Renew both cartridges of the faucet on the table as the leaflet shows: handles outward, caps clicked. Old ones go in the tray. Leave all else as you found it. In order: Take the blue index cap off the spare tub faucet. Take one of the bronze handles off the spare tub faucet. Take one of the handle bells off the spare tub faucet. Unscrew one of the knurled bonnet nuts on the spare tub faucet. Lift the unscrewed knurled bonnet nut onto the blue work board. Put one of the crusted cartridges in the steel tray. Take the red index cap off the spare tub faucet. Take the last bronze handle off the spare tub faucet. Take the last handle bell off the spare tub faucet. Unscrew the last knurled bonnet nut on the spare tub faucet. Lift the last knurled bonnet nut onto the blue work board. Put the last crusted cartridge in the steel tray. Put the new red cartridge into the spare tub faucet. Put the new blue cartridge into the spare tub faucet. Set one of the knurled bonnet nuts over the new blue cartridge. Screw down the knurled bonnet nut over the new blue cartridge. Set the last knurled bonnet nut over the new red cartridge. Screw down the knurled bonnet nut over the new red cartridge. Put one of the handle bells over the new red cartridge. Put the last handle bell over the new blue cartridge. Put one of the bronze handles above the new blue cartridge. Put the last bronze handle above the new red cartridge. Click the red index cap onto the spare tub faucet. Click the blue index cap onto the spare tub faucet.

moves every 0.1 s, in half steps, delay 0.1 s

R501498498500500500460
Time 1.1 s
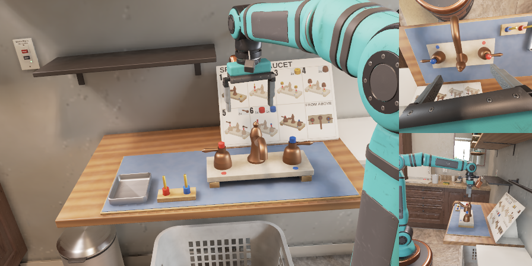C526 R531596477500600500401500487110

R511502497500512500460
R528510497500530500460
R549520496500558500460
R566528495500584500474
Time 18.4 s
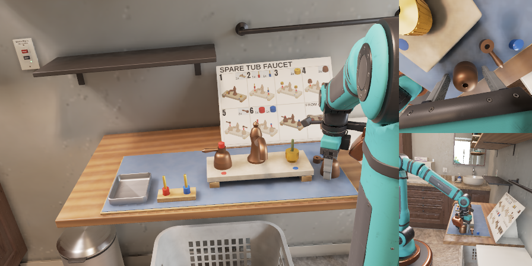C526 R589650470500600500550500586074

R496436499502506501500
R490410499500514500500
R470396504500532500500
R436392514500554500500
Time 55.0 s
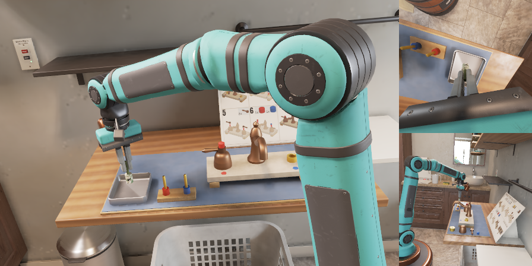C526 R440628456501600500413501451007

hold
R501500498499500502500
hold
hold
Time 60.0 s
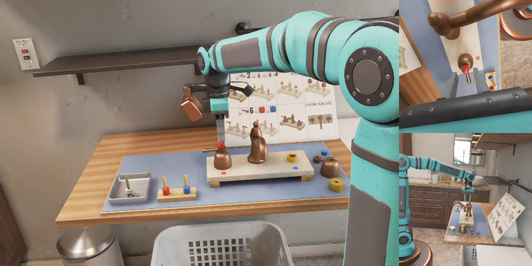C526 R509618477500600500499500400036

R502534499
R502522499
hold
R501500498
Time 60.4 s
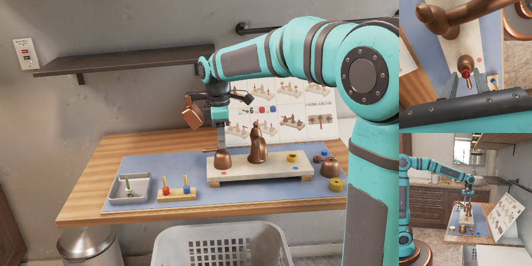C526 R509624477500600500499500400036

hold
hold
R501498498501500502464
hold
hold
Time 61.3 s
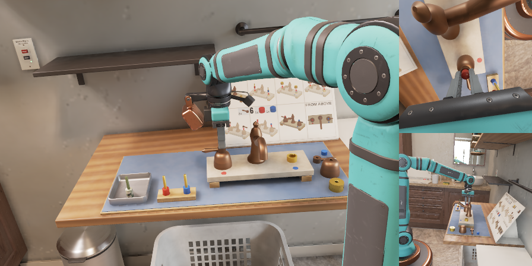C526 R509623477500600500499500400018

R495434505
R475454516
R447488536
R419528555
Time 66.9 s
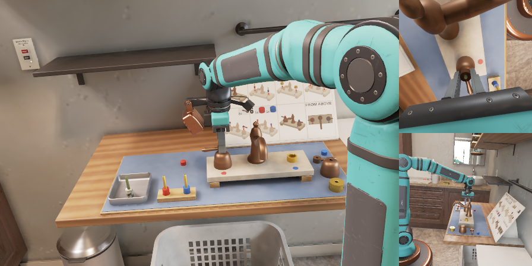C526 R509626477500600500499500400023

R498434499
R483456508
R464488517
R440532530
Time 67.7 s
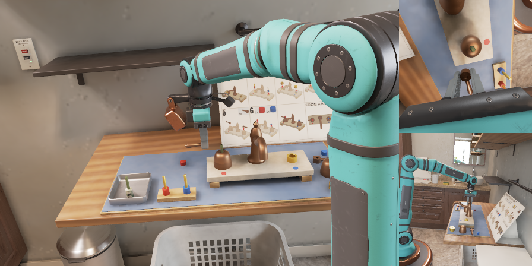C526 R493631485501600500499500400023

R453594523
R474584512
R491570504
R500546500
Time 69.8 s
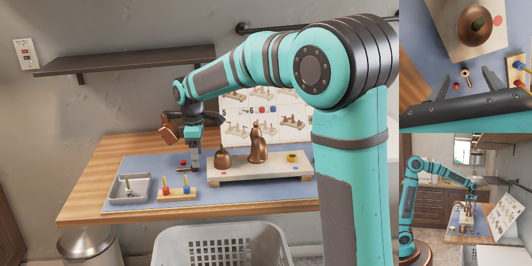C526 R493636485500600500483500402074

R579408459500554500500
R579420459500548500500
R566446464500536500500
R551470472500524500500
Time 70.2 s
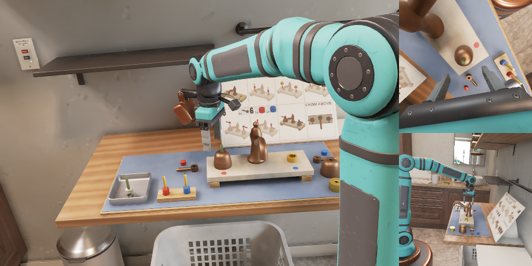C526 R506622478499600501454500411074

R527490484
hold
hold
R502498499
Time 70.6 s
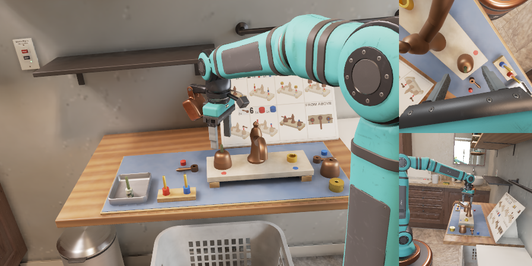C526 R509621477500600500450500414074

hold
R502500499
R501518498500502500500
R501540498
R500564500
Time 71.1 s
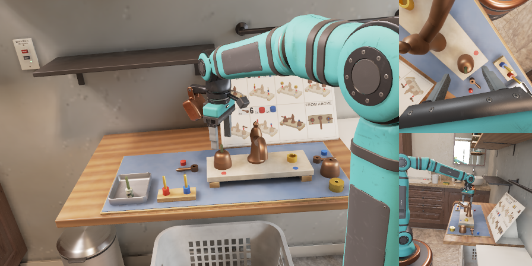C526 R509623477500600500449500414074

R500578500
R501574498
R503560497
R503534497
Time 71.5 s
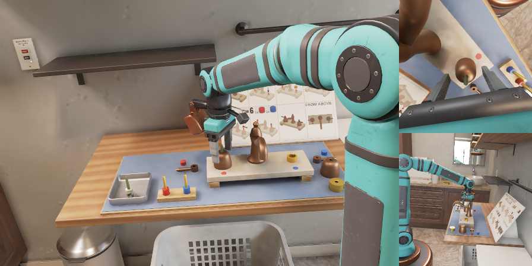C526 R509636477500600500449500414074

R502516499
hold
hold
hold
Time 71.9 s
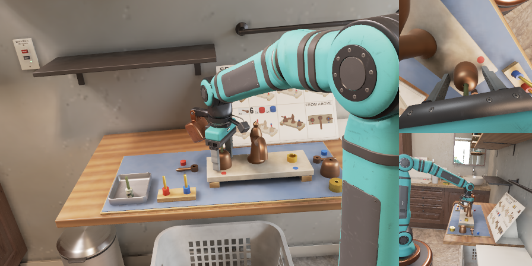C526 R509639477500600500449500414074

R501498498500500500460
R501498498500500500460
R501498498500500500460
R501496498500500500490
R501486498500500500490
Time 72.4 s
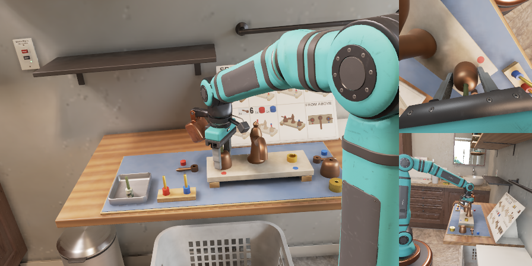C526 R509639477500600500449500414055

R501466498500500500490
R501442498
R501422498
R501410498
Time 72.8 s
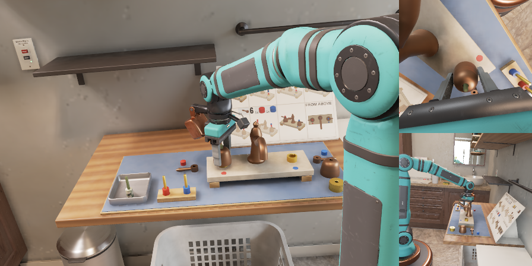C526 R509633477500600500449500414055

R502406501
R490420497500504500500
R472446495500512500500
R441482488500528500500
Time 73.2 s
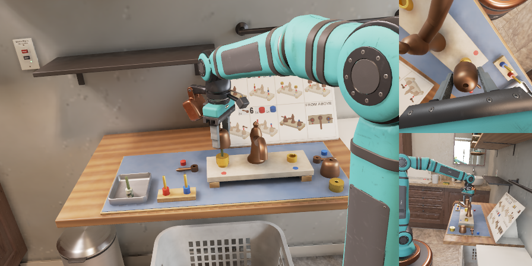C526 R508619476500600500448500415055

R409516484500546500500
R392550479500560500500
R390576479500570500500
R408596481500572500500
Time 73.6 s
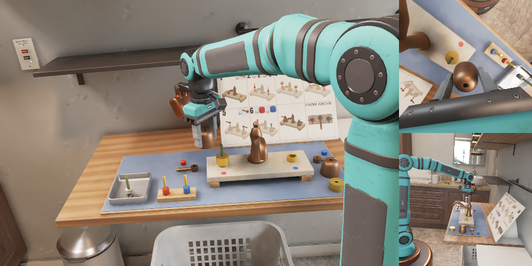C526 R493623474501600500426501433055

R431610486499566502500
R459610491501550502500
R483594495501528502500
R497568497
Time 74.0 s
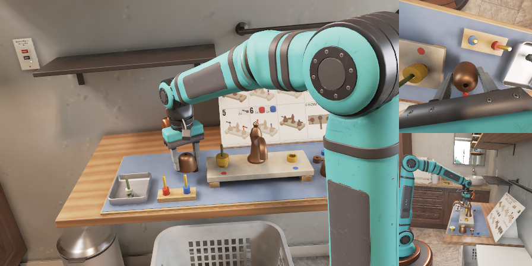C526 R481642472501600500407500464055

R502540499
R502518499
hold
hold
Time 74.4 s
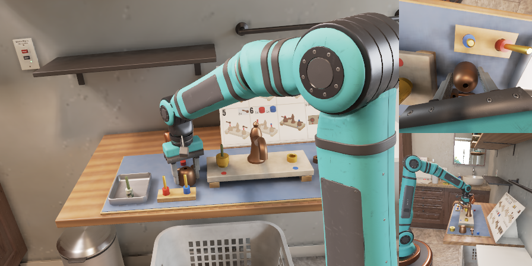C526 R481649472500600500406500466055

hold
R502498499500500500519
hold
hold
hold
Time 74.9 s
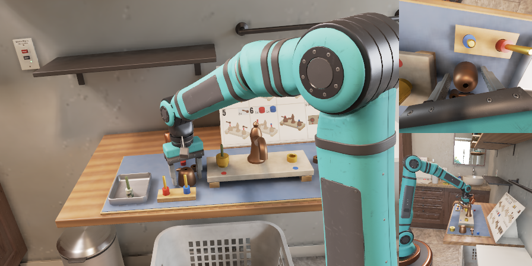C526 R481649472500600500406500466074

R501488498
R501472498
R502448499500504500500
R502426499500510500500
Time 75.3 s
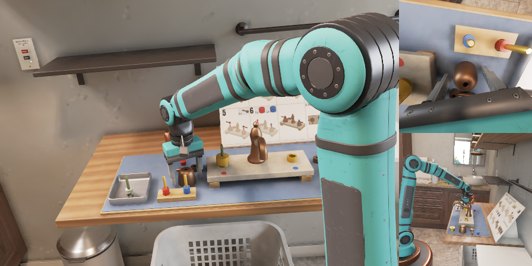C526 R481647472500600500406500466074

R514408502500528500500
R532394504500554500500
R560396510500578500500
R584406512500594500500
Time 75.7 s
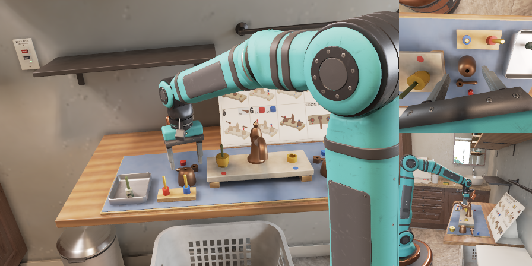C526 R484631472500600500401500487074

R602430515500598500500
R609454517500592500500
R600480514501576498500
R576500510501554498500
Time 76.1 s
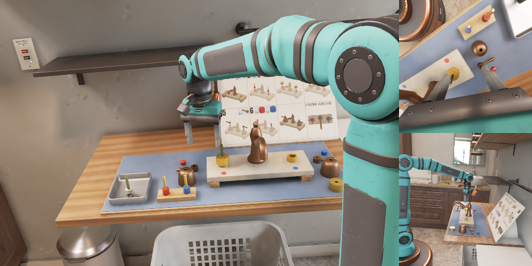C526 R501620475499600500410499543074

R548510507501532498500
hold
R508504500
hold
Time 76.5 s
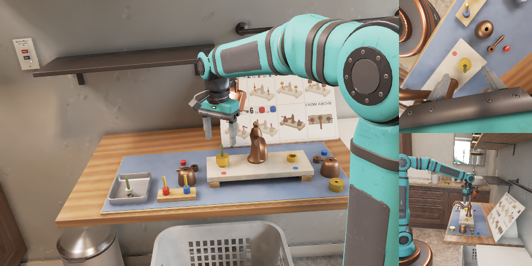C526 R509621477500600500420500560074

R501498498500500500500
hold
R502508499500500500476
R502524499
R502546499
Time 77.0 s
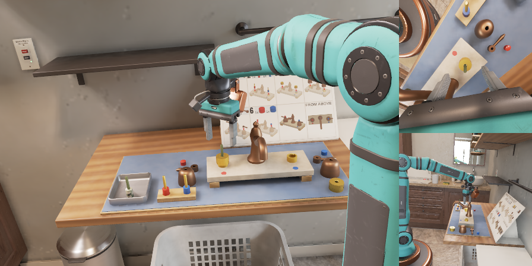C526 R509622477500600500420500560053

R501564498
R501570498
R501562498
R502542499
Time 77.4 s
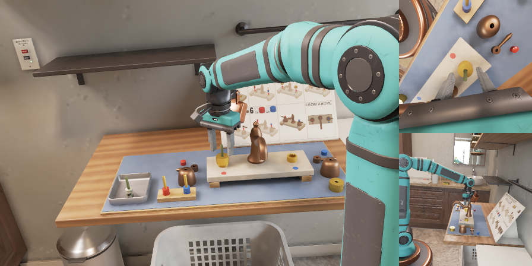C526 R509633477500600500420500560050

R502520499
hold
hold
hold
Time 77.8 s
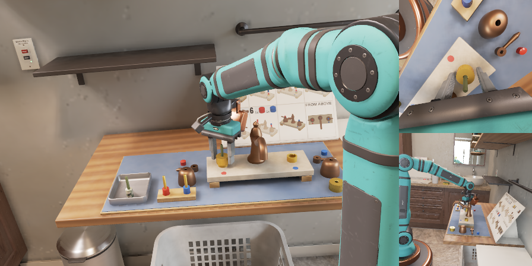C526 R509637477500600500420500560050

R501498498500486500460
R501498498500464500460
R501498498500428500460
R501498498500394500490
R501498498500372500490
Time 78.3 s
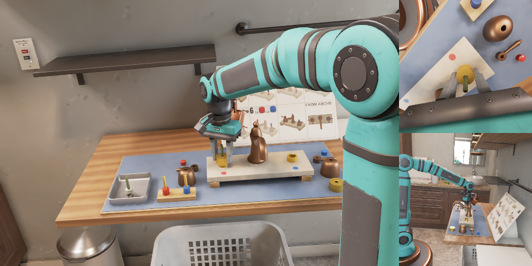C526 R509637477500600500407500536037

R501498498500366500490
R501498498500364500500
R501498498500364500500
R502498499500364500500
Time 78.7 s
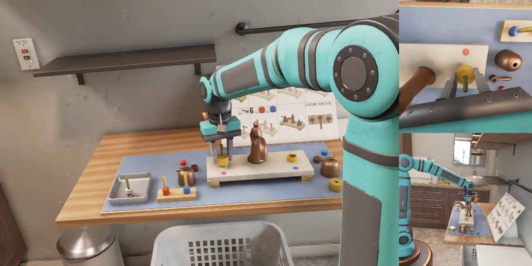C526 R509637477500600500410500456037

R502498499500364500500
R502498499500364500500
R502498499500364500500
R502498499500364500500
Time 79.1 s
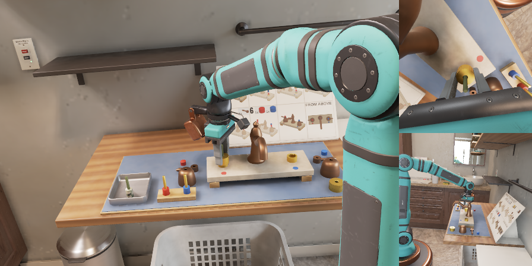C526 R509637477500600500472500404037

R502498499500364500500
R502498499500364500500
R502498499500364500500
R502498501500364500500
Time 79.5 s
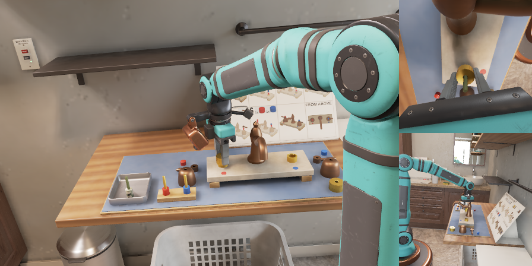C526 R509637476500600500552500415037

R502498501500364500500
R502498501500364500500
R502500501500370500500
R502500501500410500500
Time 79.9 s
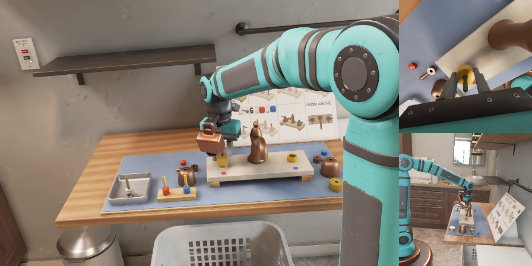C526 R509637476500600500598500481037

R502500501500454500500
hold
hold
hold
